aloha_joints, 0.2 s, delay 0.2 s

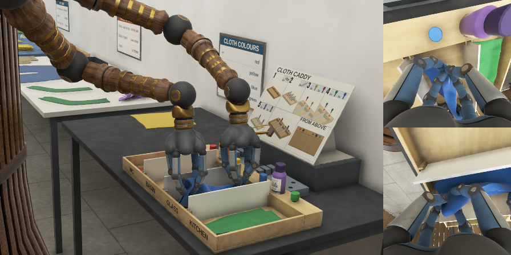R joints -84 55 107 109 -59 -78 -4, 556 -123 896, 9 -19 -98, 89 -43 17, 0, tips 0 -3 174, 27 0 179, 0 16 179, -25 0 179. L joints 19 71 -106 78 74 -58 -143, 726 -42 896, 9 -20 -98, 89 -43 17, 0, tips 0 6 176, 28 0 179, 0 -11 177, -20 0 179. Torso joints 501. Base. Camera 572 -1570 1521, -1 96 -29, 100 2 3
[0.337, 1.239, -1.856, 1.355, 1.292, -1.013, -2.493, 0.00, 0.000, 0.006, 0.176, 0.028, 0.000, 0.179, 0.000, -0.011, 0.177, -0.020, 0.000, 0.179, -1.470, 0.962, 1.861, 1.907, -1.024, -1.358, -0.065, 0.00, 0.000, -0.003, 0.174, 0.027, 0.000, 0.179, 0.000, 0.016, 0.179, -0.025, 0.000, 0.179, 0.501, 0.000, 0.000, 0.000]

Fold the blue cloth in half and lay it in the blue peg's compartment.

[0.326, 1.224, -1.852, 1.329, 1.287, -0.992, -2.513, 0.00, 0.000, -0.003, 0.171, 0.028, 0.000, 0.179, 0.000, 0.003, 0.169, -0.019, 0.000, 0.179, -1.465, 0.951, 1.865, 1.892, -1.022, -1.341, -0.049, 0.00, 0.000, 0.003, 0.170, 0.027, 0.000, 0.179, 0.000, 0.005, 0.172, -0.024, 0.000, 0.179, 0.501, 0.000, 0.000, 0.000]
